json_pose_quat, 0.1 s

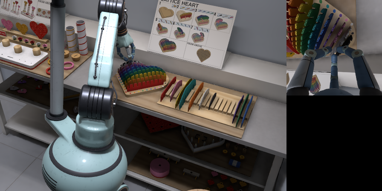R 410 402 892, 17 -15 -97, 35 93 -9, 16, tips 0 -16 147, 14 8 146, -14 8 147. Base. Camera -546 -913 1906, 49 62 -61, 78 -62 0
{"arm": {"position": [0.410, 0.402, 0.892], "rotation": [0.096, 0.174, 0.978, -0.062], "gripper": 0.016, "thumb": [0.000, -0.016, 0.147], "index": [0.014, 0.008, 0.146], "middle": [-0.014, 0.008, 0.147]}, "base": [0.000, 0.000, 0.000]}

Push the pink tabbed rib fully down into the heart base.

{"arm": {"position": [0.412, 0.407, 0.886], "rotation": [0.096, 0.174, 0.978, -0.063], "gripper": 0.017, "index": [0.015, 0.008, 0.147]}}
